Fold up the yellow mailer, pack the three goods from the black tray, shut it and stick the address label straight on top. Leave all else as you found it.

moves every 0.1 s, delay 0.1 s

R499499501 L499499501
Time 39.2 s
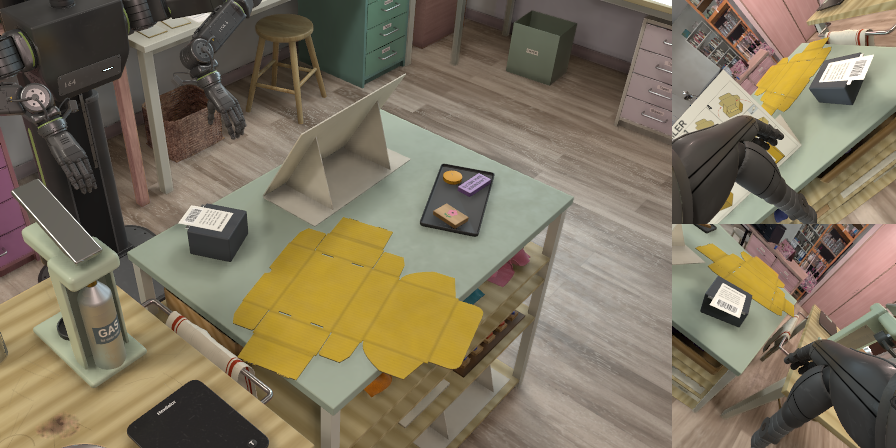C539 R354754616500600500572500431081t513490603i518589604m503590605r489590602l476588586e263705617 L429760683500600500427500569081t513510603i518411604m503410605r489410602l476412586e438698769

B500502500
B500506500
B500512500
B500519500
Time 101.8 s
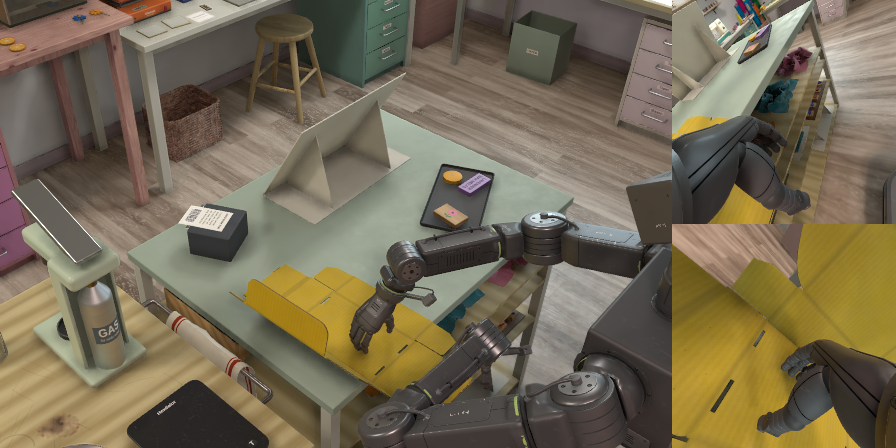C539 R528797531507598520424519438060t513503605i517575605m503576605r490576602l477578591e614742551 L582802512513599491515489402061t513497604i518424605m503424605r490424602l477423591e529754435

R503501503 L496499482496500500500
R504501504i501500500 L496499479496502499500
R506501505 L495499477495504499500
R507501506 L494498474495504499500
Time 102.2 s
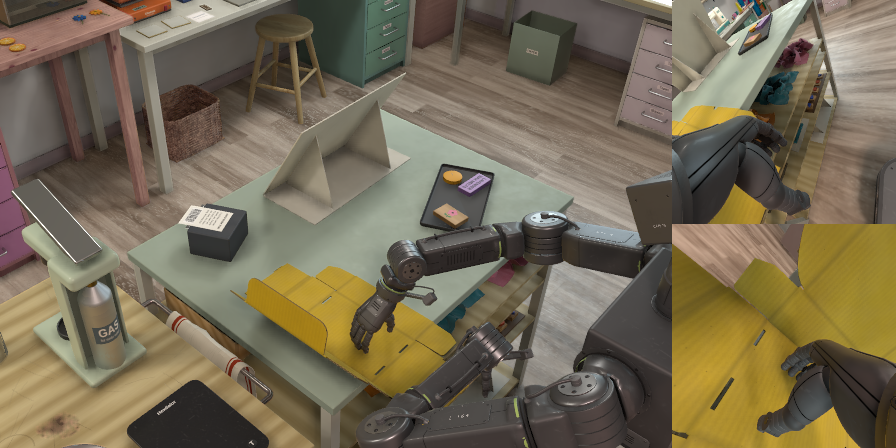C539 R528797531507598520424519438060t513503605i518577605m503576605r490576602l477578591e614742551 L580802506513598487516485402061t513497604i518424605m503424605r490424602l477423591e528753432

R507501507 L492498472494505499500
R507501508i500498500 L489498471493505499500e493483477
R508501508 L487498471493505500500
R508501508 L485498471494504500500
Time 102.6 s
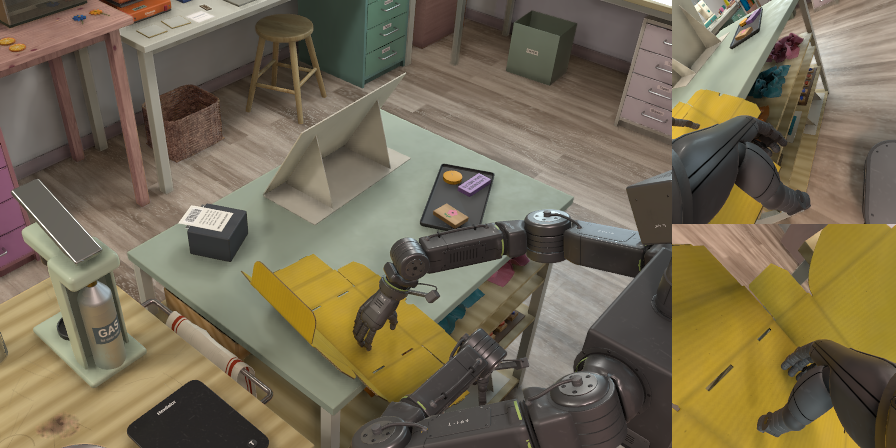C539 R530797533507598520424519438060t513503605i518576605m503576605r490576602l477578591e616743553 L577801497513597481511479403061t513497604i518424605m503424605r490424602l477423591e526750425

R508501508 L484498472495502500500
R508501508 L482498473496500500500r499500499
R508501508 L481499474498498500500
R508501508 L479500475499496500500
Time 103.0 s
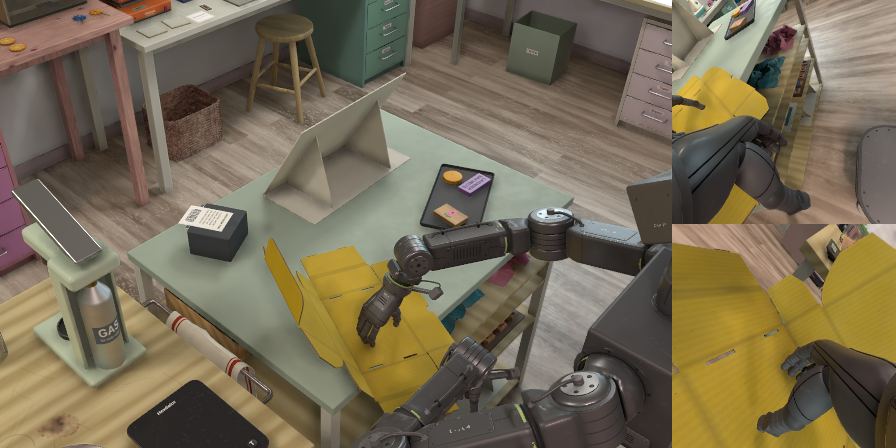C539 R532797536507598520424519438060t513503605i518576605m503576605r490576602l477578591e618743555 L572801488513596476509474404061t513497604i518424605m503424605r490424602l477422591e525745416

R508501508i500499501 L478500477501494500500
R508501508 L476500478501493500500r500500501
R508501508 L473500480502493500500
R508502509 L470501482503493501500
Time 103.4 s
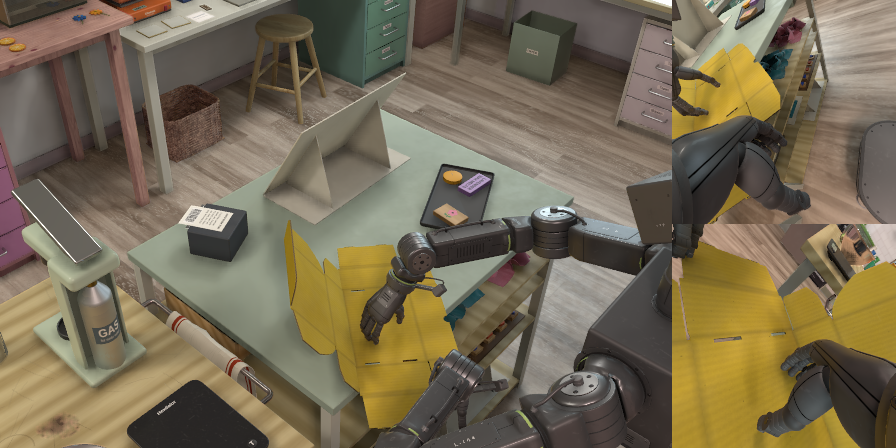C539 R534797538507598520424518437060t513503605i518576606m503576605r490576602l477578591e620743556 L565801481514596477514475404061t513497604i518424605m503424605r489423602l477422591e526741405

R508502509 L468502486505492501500
R508502508 L466502489507492502500
R508502508 L465502492508492503500
R508502509i500498500 L464503495509493503500
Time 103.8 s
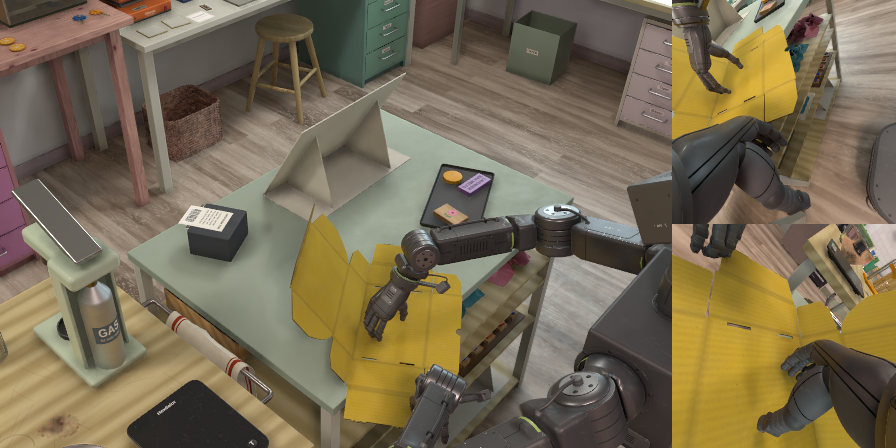C539 R536797540507598520424518437060t513503605i517576606m503576605r490576602l477578591e622743558 L555801477515598484522481404061t513497604i518424605m503424605r490424603l477422591e528737394

R507502509 L465503498508493503500
R507502508e502498504 L468503500508494502500r500500499
R506502507e503497504 L471503502507494502500r499499499
R505502506i501496500 L475503505506495502500r498497499
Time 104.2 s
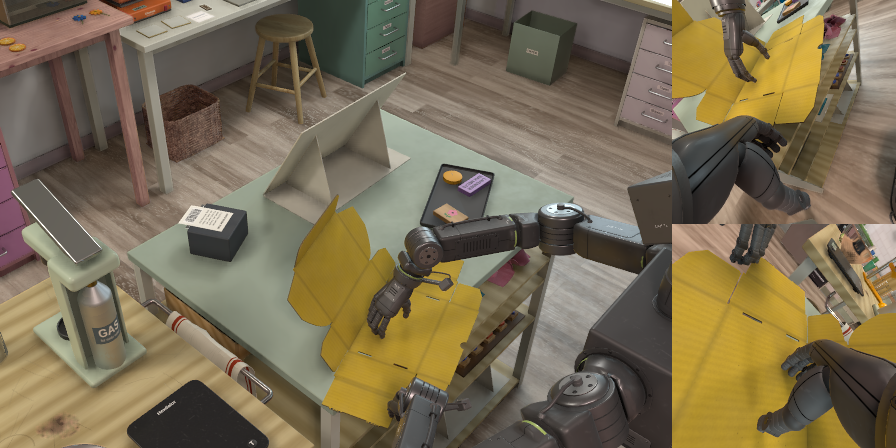C539 R538797542507598520424518437060t513503605i517577605m503576605r490576602l477578591e624743559 L544802477513599494529490405061t513497604i518424605m503424605r490426602l477422590e531734387

R505502505 L480502505504496502500r498497500l500502501
R504502504 L484502505503496501500
L490501503l500503501
R503501502 Lr499498500l500503501
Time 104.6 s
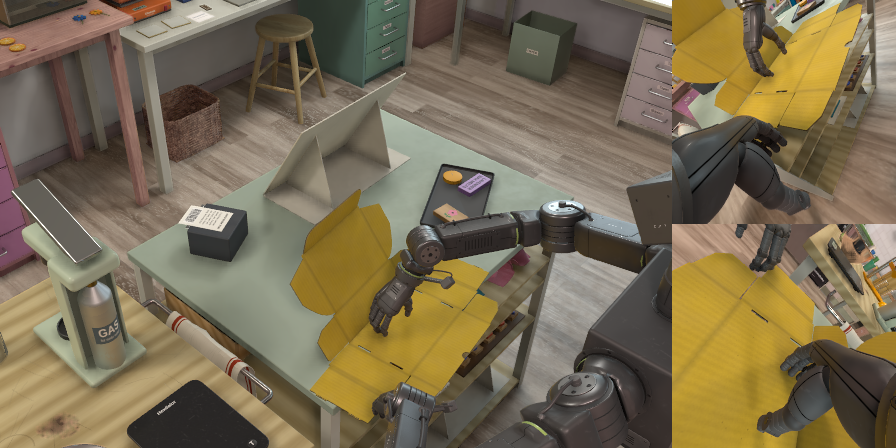C539 R539798543507598520424518437059t513503605i518575605m503576605r490576602l477578591e625742561 L537802479511599499533496406061t513497604i518424605m503424605r490424602l477421590e532734386

Ri500499500 Lr499498500l500504501
L501501500500500500500
hold
Ri499499500 Ll499502501
L501501501l499501501
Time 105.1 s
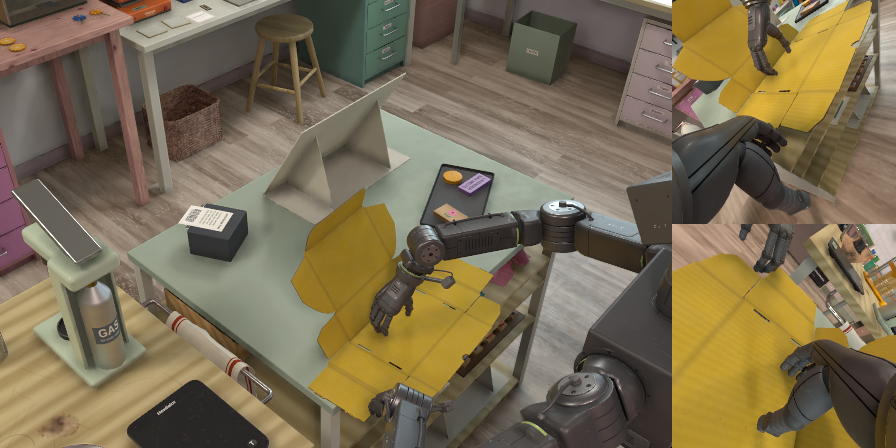C539 R539798544507598520424519438059t513503605i518575605m503576605r490576602l477578591e625742561 L536802479511599500534497406061t513497604i518424605m503424605r489424602l477422590e532734386

L497501501501499500500l499502501
L492501501502498500500l500505502
R501501501i500500501 L490501501502497501500
L491501500502498501500
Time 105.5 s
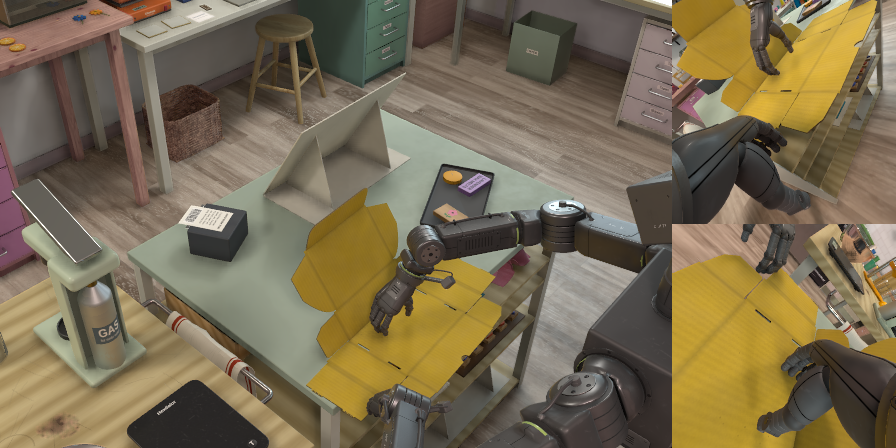C539 R539798544507598520424519438059t513503605i517575605m503576605r490576602l477578591e625742561 L535803479510599502535498406061t513497604i518424605m503424605r489423602l477423591e532734386

L496500495503499501500
L501497491505500503500r501500500
R502499501 L505491496511503507500l499501500
R503496502 L508486505518506513500r501501500l500497499
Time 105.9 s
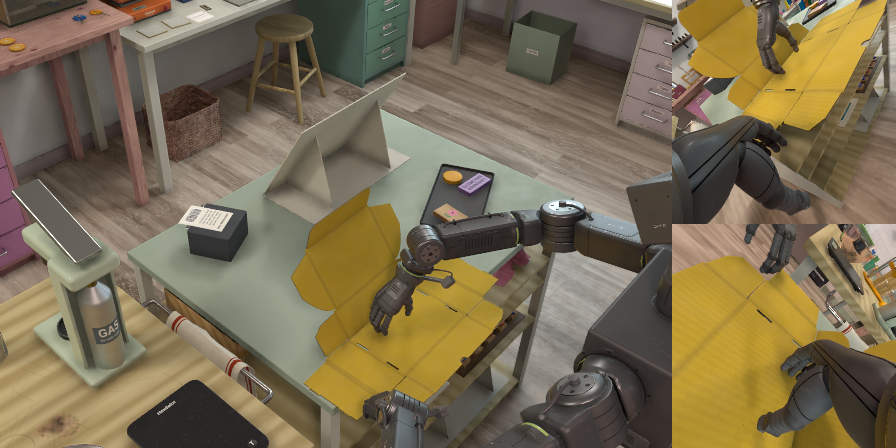C539 R539797544507598520424518437059t513503605i517575606m503576605r490576602l477578591e625742561 L533802478508599506536503407061t513497604i518424605m503424605r489423602l477426592e533733384

R507493506499498500500 L514485515524508516500
R513492511497495501500i501500499 L522489522527508517500
R522494519494491502500i500501499 L534495528529506516500l500498499e506530504
R529497526492488503500 L545501534530502515500e507548513
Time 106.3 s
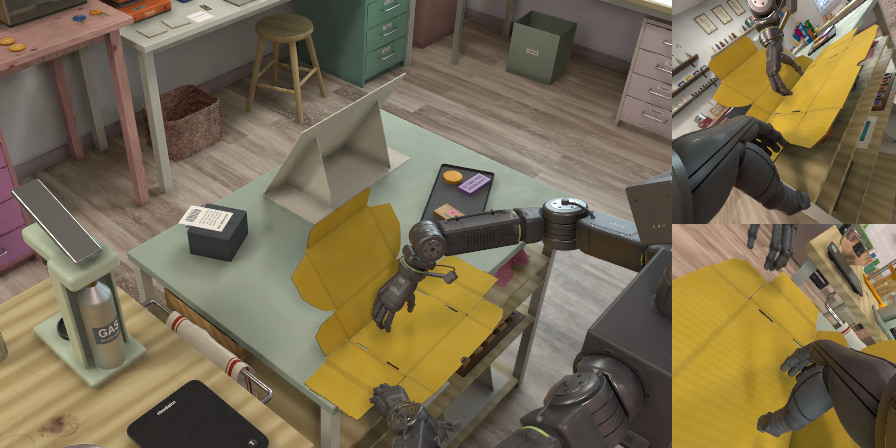C539 R541796546507598519426518435059t513503605i518575605m503576605r490576602l477578591e627742562 L536799483494595530527530408061t513497604i518424605m503424605r490423602l477423591e536734380

R534499531491486504500i500501500 L553506539529496513500e511565523
R535501532491486504500 L558507543528490510500e519579532
R528505525493489503500 L557503541524483507500l499497499e527584539
R518509516495493502500 L551499538519478505500e534581544
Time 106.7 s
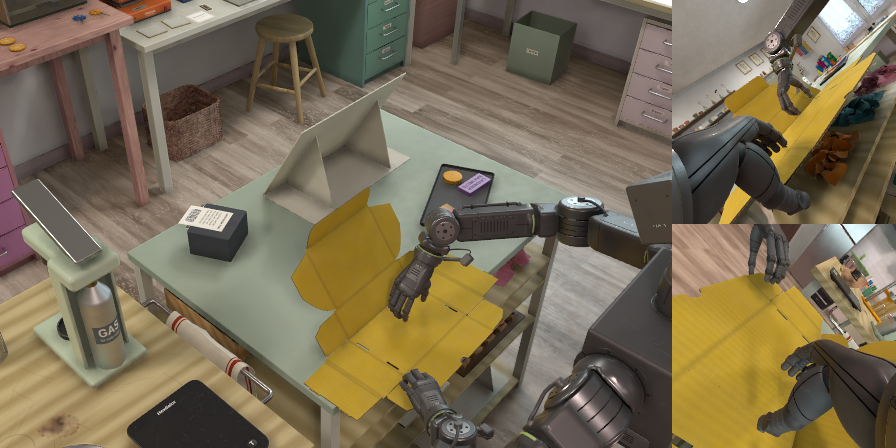C539 R551796554501599510436508424060t513503605i518576605m503576605r490576602l477578591e636744567 L551801495480581555524559423061t513497604i518424605m503424605r490424602l478426592e538751385

R509511507 L537498535515480504500e533567543
R504512503 L521500533511485504500e527549540
R502511501 L507503533509491505500
R501510499 L500505533508495506500
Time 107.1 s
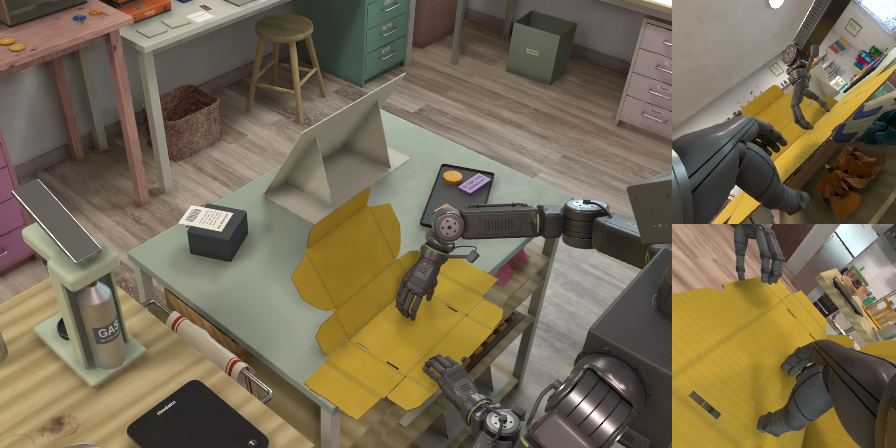C539 R554799557499600507439505421060t513503605i518576605m503576605r490576602l477578591e640746568 L562800507465570562535571439061t513497604i518424605m503424605r490424602l477424591e548773398

L497505527507498505500
L497504520505499504500
L498502511503500502500
R501508500 L499501505
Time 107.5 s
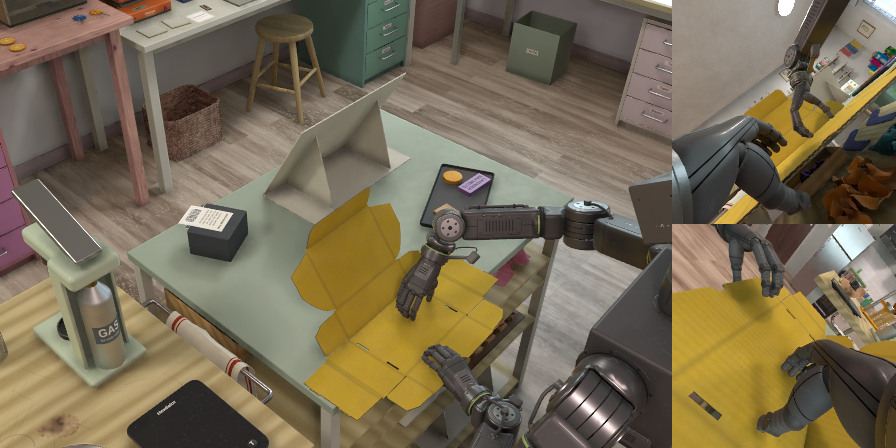C539 R554799557497600506439503421059t513503605i517575605m503575605r490576602l477578591e640747567 L561801515460564566533577446061t513497604i518424605m503424605r490424602l477424591e552779406

hold
Ri501501501m500500501
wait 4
L499500500
Rm500501500 L498500500
hold
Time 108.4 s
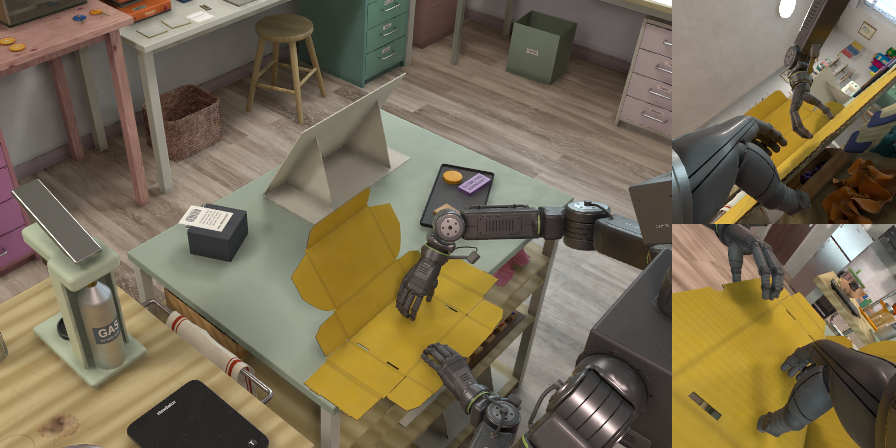C539 R554799557497600505439502421059t513503605i517575605m503575605r490576602l477578591e640747567 L561802516459563566533578446061t513497604i518424605m503424605r490424602l477424591e552780407

hold
hold
Ri501502500 L502488501500498499500
L504475503500497498500
L501463506500497496500e494498509
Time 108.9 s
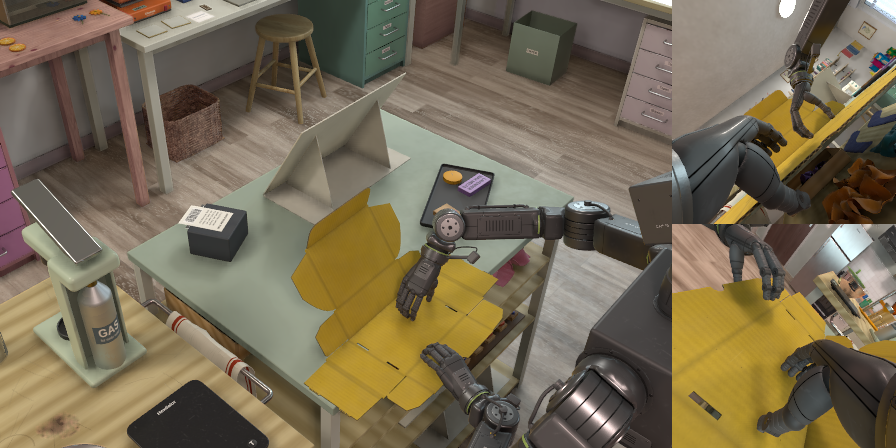C539 R554799557497600505439502421059t513503605i517575605m503576605r490576602l477578591e640747567 L561801516459563566533578446061t513497604i518424605m503424605r490424602l477424591e552780407

L495458508499499496500e487493510
Ri502502501 L487458512499501495500e482489512
L481461516500502495500t501497501e480486513
L474468521500502495500t501496501
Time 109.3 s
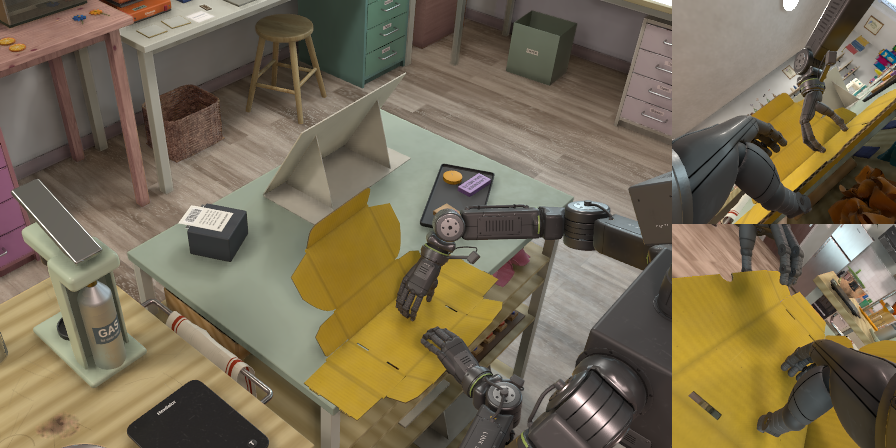C539 R554799557497600505439502421059t513503605i517575605m503576605r490576602l477578591e640747567 L560790518461565565537576446063t512500604i518424605m503424605r490424602l477424591e549778410

L470476524500502495500t501494501
L468485526500502498500t501491501
Ri502502500 L469494526500502501500t502488501
L471504526500502504500t502487501
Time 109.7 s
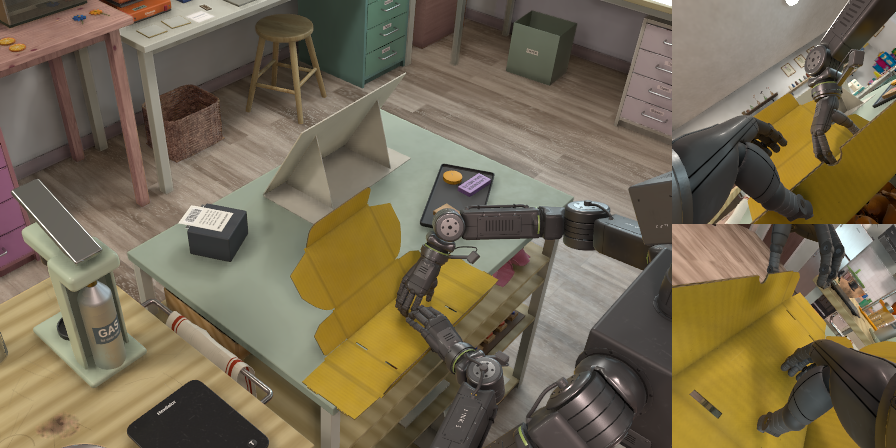C539 R554799557497600505438502421060t513503605i517576606m503576605r490576602l477578591e640747567 L552782524465567565540574445067t512504604i518424605m503424605r490424602l477424591e544774414

L473511524500502505500t502487501e494496514
L479513519500501504500t502487501
Ri504501500m500499500 L486511513500501503500t502487501
L492508507
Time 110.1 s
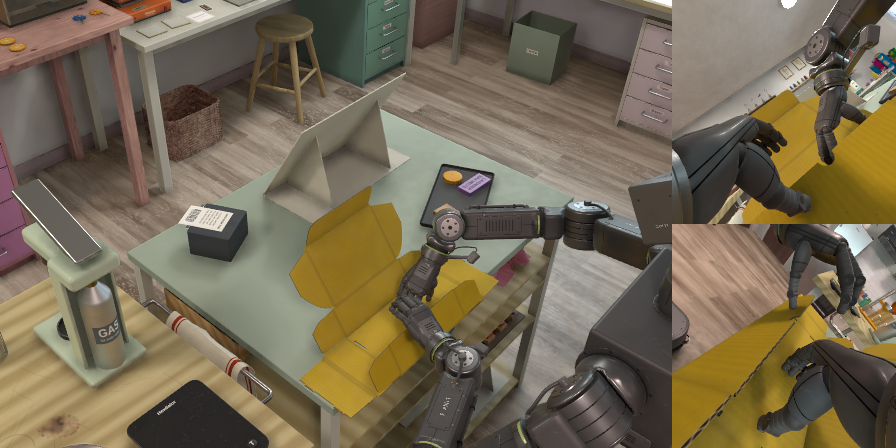C539 R554799557497600505438502421060t513503605i516576606m503576605r490576602l477578591e640747567 L544783532464566566536575444061t513498604i518424605m503424605r490424602l477424591e542773419

hold
hold
Ri505500500 Lt500496500
Lt499497500
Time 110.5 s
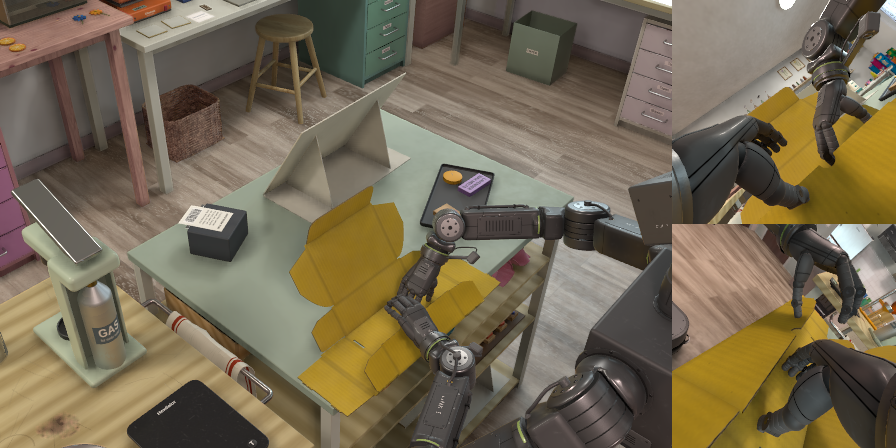C539 R554799557497600505438502421060t513503605i516577605m503576605r490576602l477578591e640747567 L542784533464566566535575444056t514493605i518424605m503424605r490424602l477424591e541772419

Ri505499500 Lt499498499
Lt499500499
Lt499501500
Ri503498501m501500501 Lt499501500
Lt499502500
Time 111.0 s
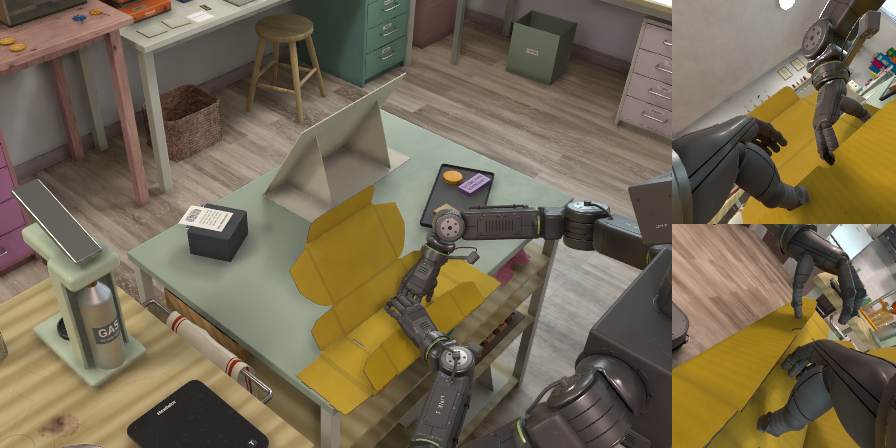C539 R553799557497600505438502421060t513503605i518577605m503575605r490576602l477578591e640747567 L542784533464566566535575444056t514493604i518424605m503424605r490424602l477424591e541772420

Lt498503500
Ri503498501 L500502500t498504500
L503496496498500499500
Ri502497501 L508490490496500497500t498505500
L515486483494501495500t498505500
L521486477492501494500t498505500
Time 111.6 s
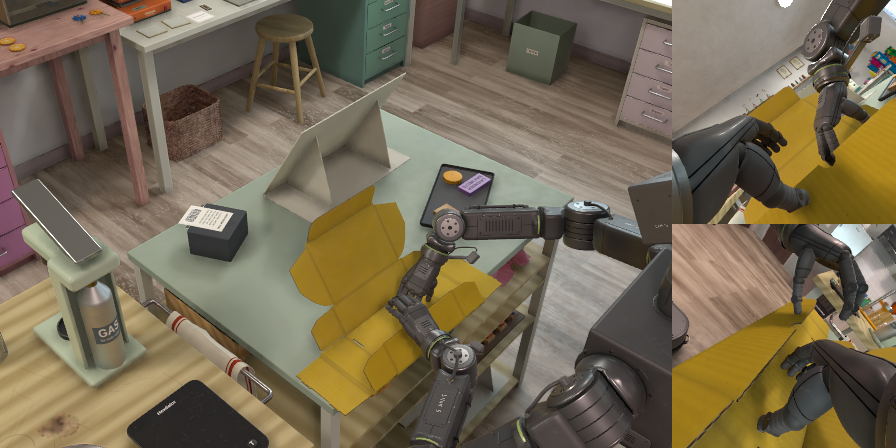C539 R554799557497600505438502421060t513503605i519577605m504575605r490576602l477578591e640747567 L543783532465568564536573442059t513496604i518424605m503424605r490424602l477424591e541772419

L519487476492501493500t499503500
Ri501496500m500501500 L512488475493501493500e490485486
L504485472493502490500
R502508500503499498500 L499482469492502488500t500499500
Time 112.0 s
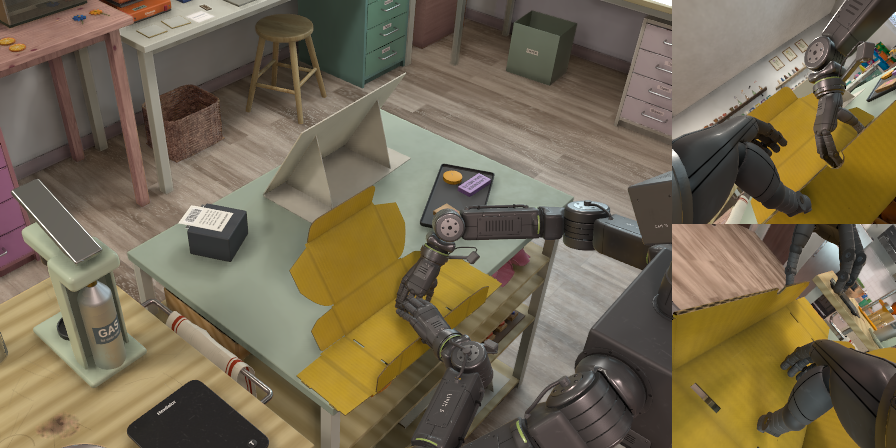C539 R554799557497600505438502421060t513503605i519577605m503575605r490576602l477578591e640747567 L549779524471575559540566436063t512500604i518424605m503424605r490424602l477424591e539769416

R502508500 L498483472493502489500t500498500
L498488480t501497500
Ri501495501 L500493489
L500497496499500498500
